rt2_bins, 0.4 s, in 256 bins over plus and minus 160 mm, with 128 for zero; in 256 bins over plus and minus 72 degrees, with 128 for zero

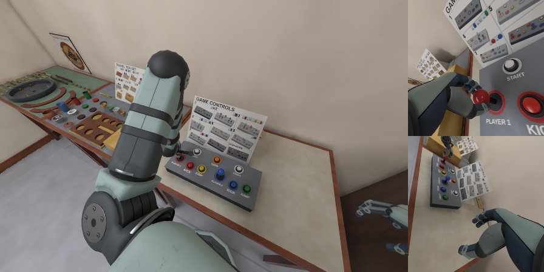R 393 -259 1132, 0 1 -100, 65 76 0, 53, tips 13 6 105, 20 72 105, 5 72 105, -8 34 55. L 363 392 916, 0 0 -100, -74 -67 0, 27, tips 14 -18 104, 20 -59 105, 4 -57 105, -8 -34 50. Base. Head 36 49. Camera 118 44 1520, 53 39 -76, 59 -81 0

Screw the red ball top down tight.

0 128 129 128 128 128 128 86 128 128 128 128 128 128 128 128 128 128 128 128 128 129 128 128 128 81 217 128 128 128 128 128 128 128 128 128 128 127 127 128 128 128 128 128
